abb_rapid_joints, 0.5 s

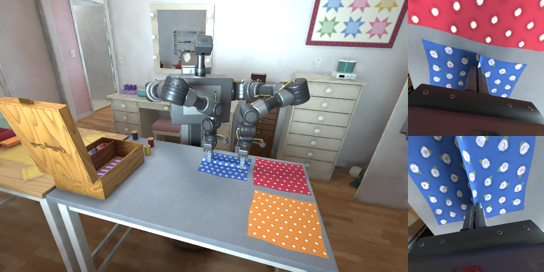R joints 105 -10 -111 121 -62 1 157, 328 16 13, 0 0 -100, 88 -48 0, 2. L joints 104 23 -118 126 -65 -2 71, 413 169 13, 0 0 -100, 88 -48 0, 2. Torso joints 659. Base. Camera 1242 -209 590, -89 18 -42, 19 98 3
T_ROB_R: MoveAbsJ [104.6,-9.8,-111.3,120.9,-62.3,0.5,156.7], vmax, fine, tool0;
T_ROB_R: g_MoveTo 1.9;
T_ROB_L: MoveAbsJ [104.3,22.7,-117.6,125.9,-64.6,-1.8,71.3], vmax, fine, tool0;
T_ROB_L: g_MoveTo 1.9;
Set_torso [659.1];
Set_base [0.0,0.0,0.0];

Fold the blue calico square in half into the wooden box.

T_ROB_R: MoveAbsJ [111.0,-7.5,-105.0,123.1,-63.9,7.9,158.3], vmax, fine, tool0;
T_ROB_R: g_MoveTo 0.0;
T_ROB_L: MoveAbsJ [111.1,23.9,-113.6,128.5,-66.8,6.2,72.9], vmax, fine, tool0;
T_ROB_L: g_MoveTo 0.3;
